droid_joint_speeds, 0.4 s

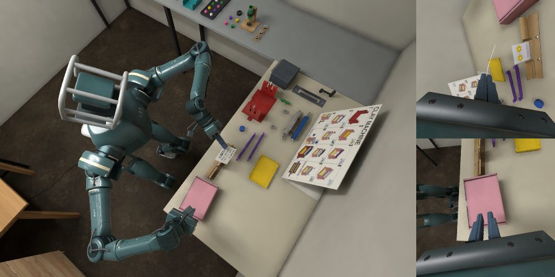R joints 91 60 -69 94 -65 91 -47, 474 -245 986, 6 50 -86, 100 -8 2, 10. L joints 112 39 -87 114 -110 64 -54, 519 50 1061, 71 -37 -60, -34 56 -75, 0. Torso joints 267. Base. Camera 605 -221 1949, -17 29 -94, 93 35 -6

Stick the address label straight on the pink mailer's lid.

[-0.04, 0.13, 0.01, 0.07, 0.00, -0.02, -0.02, 0.91, 0.05, -0.79, -0.09, -0.17, -0.26, 0.34, 0.76, 1.00, 0.001, 0.000, 0.000, 0.000]
